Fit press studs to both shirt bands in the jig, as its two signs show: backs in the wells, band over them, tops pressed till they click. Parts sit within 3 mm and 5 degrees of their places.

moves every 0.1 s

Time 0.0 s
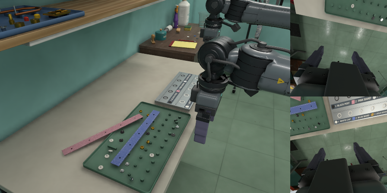C532 R571591470500600500544500590094e650545427 L545602366500600500544500590094e614550308

hold
B501499497
B504495489
B509490479
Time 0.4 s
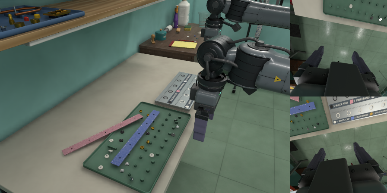C532 R573591473500600500546500589094e651545428 L545602370500600500546500589094e614550310

B513485469
B517481459
B520477450
B522473442
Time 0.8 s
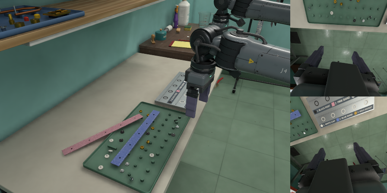C532 R587591496500600500557500582094e657545439 L545602397500600500557500582094e606550326

B525469435
B524466430
B518462426
B513459424
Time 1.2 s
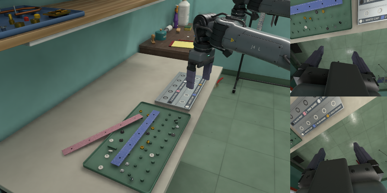C532 R620591526500600500574500567094e674545455 L557602440500600500574500567094e600550356

B514457422
B517458423
B520460424
B522463428
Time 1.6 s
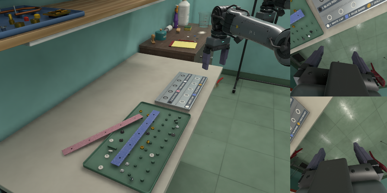C532 R664591549500600500588500548094e700545467 L583602480500600500588500548094e605550388

B523466432
B523470438
B522474445
B519478453
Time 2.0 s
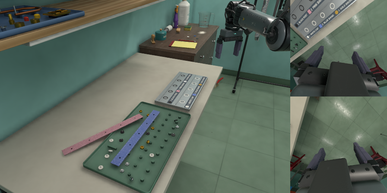C532 R699591562500600500595500531094e720545474 L606602509500600500595500531094e612550416

B515483463
B511487472
B507492482
hold
